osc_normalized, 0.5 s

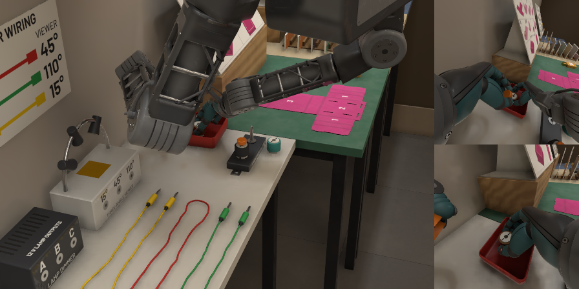R 482 -174 889, 51 31 -80, 51 -86 -1, 34, tips 16 22 124, 24 69 125, 7 72 125, -10 43 56. L 463 -94 1015, -32 -52 -79, -84 54 -1, 15, tips 14 -31 124, 24 -60 125, 6 -62 125, -10 -43 56. Base. Camera -466 964 1722, 53 -68 -52, -80 -60 -3

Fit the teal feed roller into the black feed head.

[-0.056, -0.023, 0.259, 0.000, 0.000, -0.008, 0.11, -0.004, -0.007, 0.000, -0.003, 0.015, 0.000, 0.000, 0.001, 0.000, 0.000, -0.011, 0.048, 0.000, 0.000, 0.000, 0.000, 0.000, 0.000, 1.00, -0.002, 0.007, 0.002, 0.000, 0.000, 0.000, 0.000, 0.000, 0.000, 0.000, 0.000, 0.000, 0.000, 0.000, 0.000]
